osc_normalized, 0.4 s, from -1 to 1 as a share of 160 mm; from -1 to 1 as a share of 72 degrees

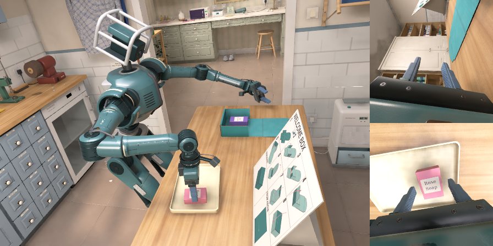R 417 -453 928, -1 -1 -100, 19 -98 1, 76. L 665 225 967, 50 -86 7, 25 7 -97, 50. Base. Camera 658 -1138 1607, -29 83 -49, 96 25 -15

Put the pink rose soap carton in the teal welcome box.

[-0.001, -0.002, -0.124, 0.000, 0.000, 0.000, -0.39, 0.000, 0.000, 0.000, 0.000, 0.000, 0.000, 0.09, 0.000, 0.000, 0.000]
